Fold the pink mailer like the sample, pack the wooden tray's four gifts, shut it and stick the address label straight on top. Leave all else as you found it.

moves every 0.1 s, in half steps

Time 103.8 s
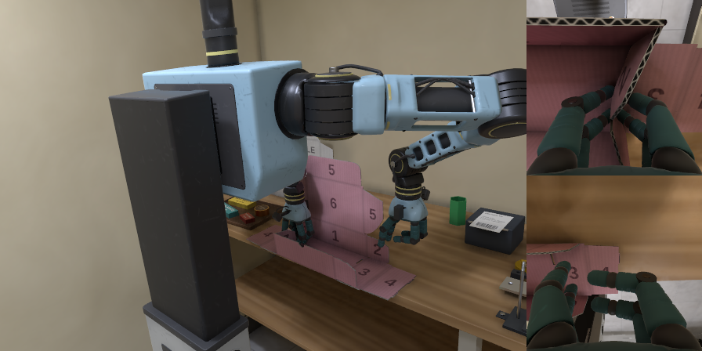C518 R577629485499600500568500426030t519434631i519480603m481480602r481435632e593534421 L511648539500600499433501574000t517506629i519494630m481496630r481509628e444563562

R589510589503500506500i500499495m500499495
R585504586507500505500i500499495m500499495
R550520577i500499495m500499495
R497552570i500499495m500499495
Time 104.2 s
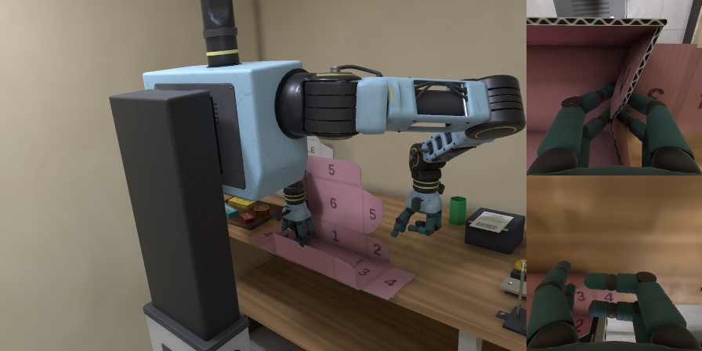C518 R589632498496600502568504426029t519434631i519479598m481479597r481433631e592537431 L511648539500600499433501574000t517507629i519494630m481496630r481509628e444563562

R462580555497500495500i500500495m500500495
R457596535491500489500i500500495m500500495
R462584499495500493500i500500495m500500495e480536540
R461554458511496508500i500500495m500500495
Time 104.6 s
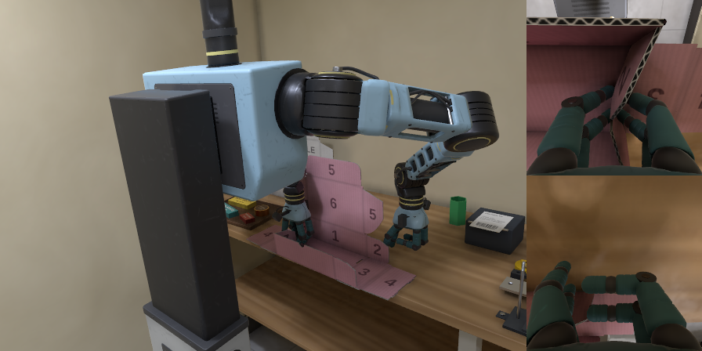C518 R583646502498600499568500426029t519434631i519478592m481478591r481433631e588545442 L511648539500600499433501574000t517506629i519494630m481496630r481509628e444563562

R446524434518502513500i500500495m500500495
R428508438520514505500i500500495m500500495
R419502459515528494500i500500495r500501500
R420502481511538491500r500500499
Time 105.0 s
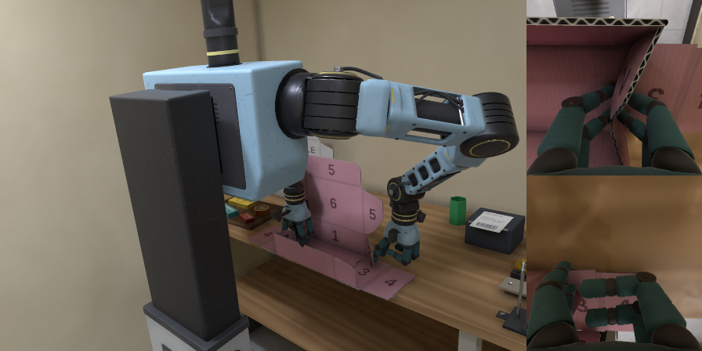C518 R572648493497599510561509421029t519434631i519478586m481478586r481435632e590544432 L511648539500600499433501574000t517507629i519494630m481496630r481509628e444563562

R420500493511544491500r500498498
R411502498511546493500
R397500504509548493500r500495498
R382498510505548493500r500495498
